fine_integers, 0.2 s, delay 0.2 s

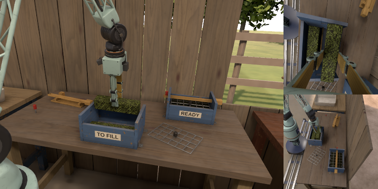R 576 -219 191, 19 2 -98, 98 0 19, 57. Base. Camera -301 -507 580, 92 17 -37, 19 -98 4
57629,-21905,19108,21312,21355,2278,5723,0,0,0

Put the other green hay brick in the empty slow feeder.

57587,-21868,11630,21295,21331,2249,5251,-3,-12,1
